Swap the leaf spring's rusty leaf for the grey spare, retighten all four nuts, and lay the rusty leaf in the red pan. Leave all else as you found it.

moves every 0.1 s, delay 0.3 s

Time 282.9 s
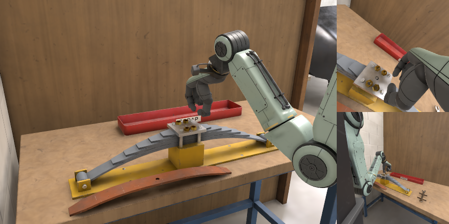C521 R526586471499600502460498592011t522535629i524577630m507553589r487549579e587584395

R498503497500496500500
R496506493500491500500
R495509489500485500500
R494512486500482501500
R495513488500486501500
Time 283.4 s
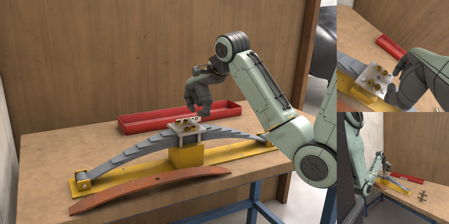C521 R525587470499600502454498589012t522534629i524578631m508553590r487548580e588584394

R497513493500491500500
R498513497499495500500
R500514499
R500509500
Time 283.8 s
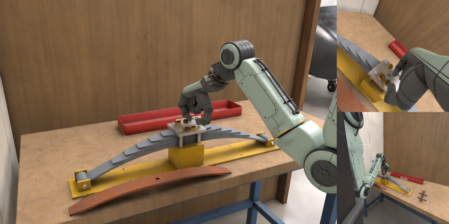C521 R523593465499600502436497577012t522534629i524578631m508553590r487548580e592585390

hold
hold
R500500500t500502500i500498500
Rt500505500i500495500
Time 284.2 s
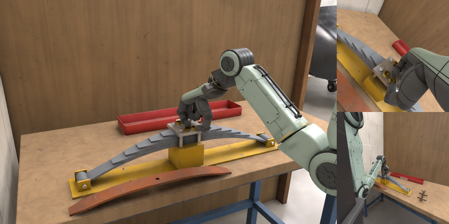C521 R522597465498600501435498576012t522534629i524578631m508553590r487548580e594585388

Ri500495500
Ri500495500
Rt500502500i501495500
Rt500499500i500499500
Rt500500498i500497498m500500499r500500499
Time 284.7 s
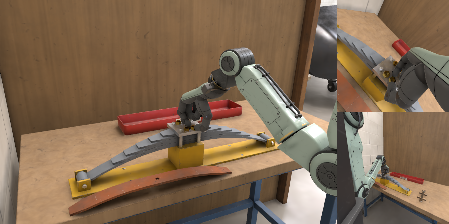C521 R522597465498600501435498576006t522538629i524573631m508553590r487548580e594585388

Rt501504497i501495497m500500496r500500497
Rt501507496i502493496r500500496
Ri501494497m500500496
Rt501508497i501492497m500500496r500500497
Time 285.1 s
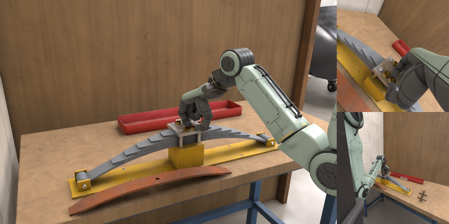C521 R522597465498600501435498576005t522538628i524571630m508553589r487548579e594585388

Rr500500497
Rm500500496r500500497
Rt501509497m500500496r500501497
Rr500501497
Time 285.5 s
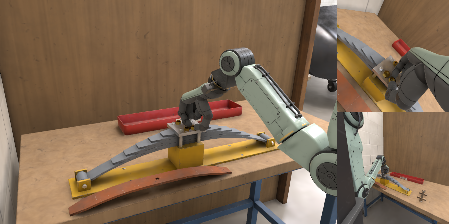C521 R522597465498600501435498576003t523539628i524570630m508553583r487548575e594585388

Rm501500497r500501497
Ri502491496m501501497r500501497
R500497500
R500495500
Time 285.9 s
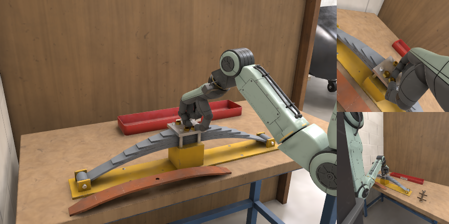C521 R522597465498600501435498576003t523539628i524570631m508553579r487549571e594585388

R500494500m500501499r499502499
R501493500
R505495502
R510499504
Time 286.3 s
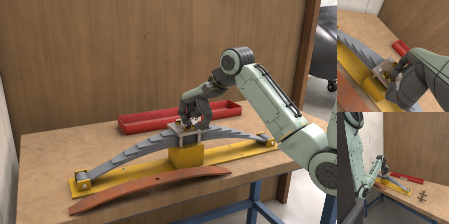C521 R522595465498600501435498576004t523539628i525570631m509554577r487550568e593585389

R512501505
R510500504
R505500502
hold
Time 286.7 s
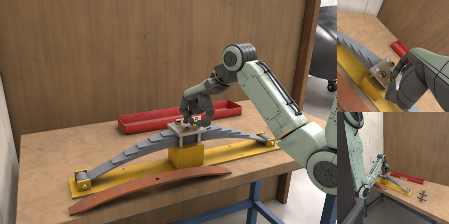C521 R525594466498600501435498576004t523539628i525570631m509555576r486552567e593585389

R500500500
hold
hold
R501500501
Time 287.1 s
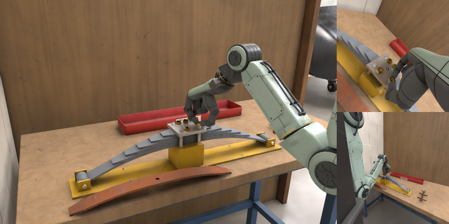C521 R527594467498600501435498576004t523539628i525570631m509555576r486552567e594585389

R501501501
R500502501
R500502500
R500503500
R500503499
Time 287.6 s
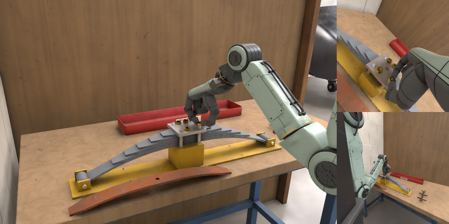C521 R528594467498600501435498576004t523539628i525570631m509555576r486552567e594585389

Ri501490495
hold
R500502500
R500502500
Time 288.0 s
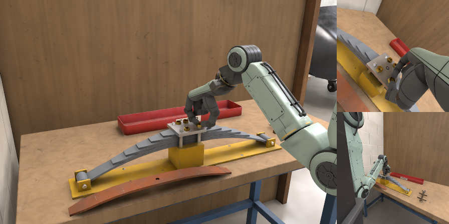C521 R528595467498600502435498576004t522539628i525570631m509555576r486552567e594585388

R500500500
hold
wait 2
Rt502508497i502492495
Rt501503499i501496498
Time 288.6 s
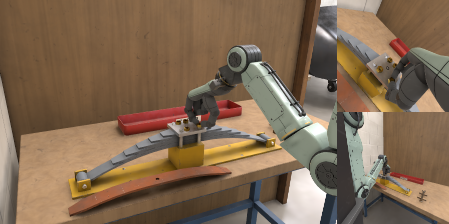C521 R528595467498600501435498576004t522539628i524569631m509555576r486552567e594585389

Rt500499500i499500500
Ri499501500
Rt500499500
Rt500499500i500501500
Rt500497500i500503500
Rt500493501i500508499m500499503r500499502
Rt500494500i499508499m500498508r501497507
Rt500498500i499505499m499498509r501497508
Rt500502500m499499508r501498508
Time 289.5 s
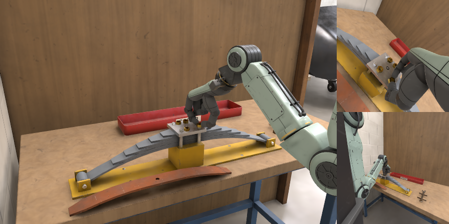C521 R528595467498600501435498576008t522536628i524572631m509555576r486552568e594585388

Ri500499500m499500506r500499505
Rm500500504r500500504
R499495500
R499490499500501500500r500500501
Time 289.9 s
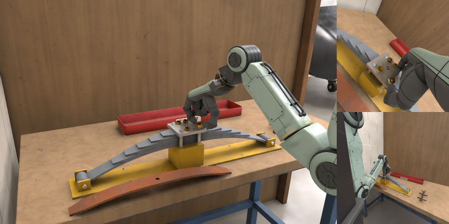C521 R528595467498600501435498576013t522533629i523579630m508552586r487549577e594585388

R497491498500506500500
R493496497500511500500
R489499495500517500500
R485500493500523500500
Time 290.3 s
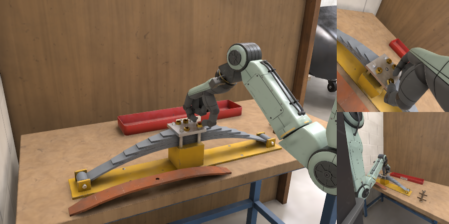C521 R527592467498600502437498577012t522534629i523578630m508552589r487549580e593585390

R484500492501525500500
R485500493501523500500
R489503495500517500500
R493505497499511500500
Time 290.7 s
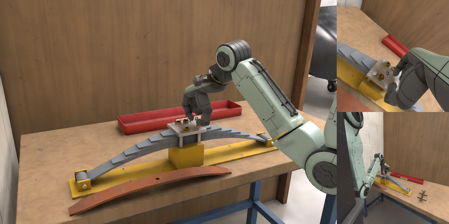C521 R522592465499600502462498592012t522534629i523578630m508552589r487548580e590585391

R497509499499506500500
R500513499
R501510499
R500504500
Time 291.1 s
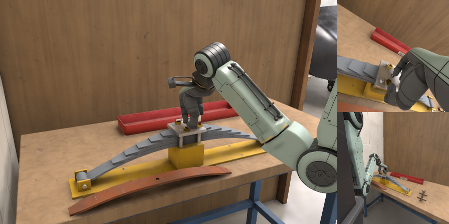C521 R518593463499600502485497599012t522534629i523578630m508552589r487548580e587585392

hold
R500500500
Rt500501500i500499500
Rt500504500i501496500
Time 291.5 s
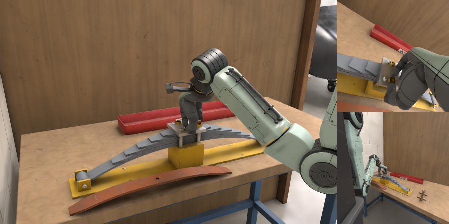C521 R518597462499600502485498599012t522534629i523578630m508552589r487548580e588585391

Ri501495500
Rt500504500i501495500
Ri500495500
Ri500495500
Rt500498499i500499499
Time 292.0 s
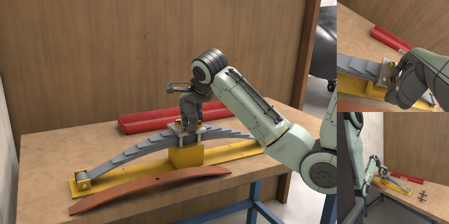C521 R518597462499600502485498599006t522538629i524574631m508552589r487548580e588585391

Rt500502498i500497498m500500499r500500498
Rt501506496i501495496m500500496r500500496
Rt501508497i501494497
Rt501508497i502492497m500500496r500500496
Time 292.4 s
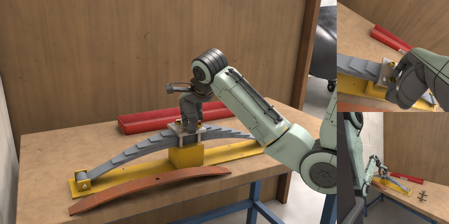C521 R518597462499600502485498599005t522537629i524571630m508552589r487548579e588585391

Ri501492497m500500496r500500497
Rm500500496r500500497
Rm500500496r500501497
Rm500500496r500501497
